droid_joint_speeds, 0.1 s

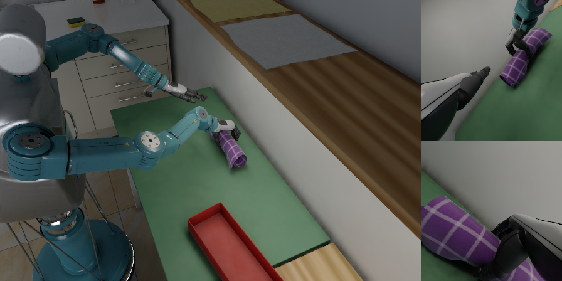R joints 78 1 -82 43 27 -50 64, 725 -44 45, 20 -1 -98, 98 -3 20, 48, tips 15 4 124, 21 66 126, 4 67 126. L joints 95 46 -105 103 37 -43 67, 602 173 102, 19 -6 -98, -94 29 -20, 30, tips 56 -104 74, 27 -144 97, 4 -154 102. Torso joints 261. Base. Camera 274 -910 938, 29 68 -68, 92 -38 1

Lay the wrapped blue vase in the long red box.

[0.12, 0.15, 0.09, 0.36, 0.07, -0.28, -0.05, 0.66, 0.000, 0.000, 0.000, 0.000, 0.000, 0.000, 0.000, 0.000, 0.000, 0.00, -0.01, 0.00, -0.01, 0.01, 0.00, -0.01, 0.69, 0.000, 0.000, 0.000, 0.000, 0.000, 0.000, 0.000, 0.000, 0.000, -0.001, 0.000, 0.000, 0.00]
